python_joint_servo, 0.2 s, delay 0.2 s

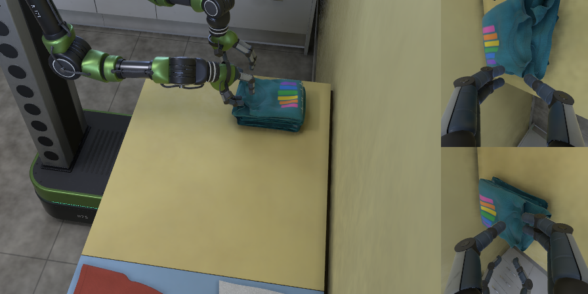R joints 5 6 95 49 -37 130, 672 -183 883, 54 22 -81, -74 -33 -58, 26, tips 0 -23 144, 12 20 145, -12 20 146. L joints -27 26 78 3 -102 20, 656 -56 885, 65 -14 -75, -75 6 -66, 31, tips 0 25 145, 12 -24 146, -12 -24 146. Torso joints 627. Base. Camera 777 -1295 1994, -10 63 -77, 99 16 0
right.servo_j([0.082, 0.097, 1.655, 0.849, -0.644, 2.261])
right.gripper.move(0.026)
right.move_thumb(0.000, -0.023, 0.144)
right.move_index(0.012, 0.020, 0.145)
right.move_middle(-0.012, 0.020, 0.146)
left.servo_j([-0.476, 0.461, 1.363, 0.058, -1.774, 0.354])
left.gripper.move(0.031)
left.move_thumb(0.000, 0.025, 0.145)
left.move_index(0.012, -0.024, 0.146)
left.move_middle(-0.012, -0.024, 0.146)
torso.move(0.627)
base.move(0.000, 0.000, 0.000)

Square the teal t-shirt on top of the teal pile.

right.servo_j([0.108, 0.133, 1.512, 1.098, -0.652, 1.993])
right.gripper.move(0.035)
right.move_thumb(0.000, -0.027, 0.145)
right.move_index(0.012, 0.025, 0.146)
right.move_middle(-0.012, 0.025, 0.147)
left.servo_j([-0.476, 0.486, 1.245, 0.017, -1.704, 0.263])
left.gripper.move(0.033)
left.move_thumb(0.000, 0.026, 0.145)
left.move_index(0.012, -0.025, 0.146)
left.move_middle(-0.012, -0.025, 0.146)
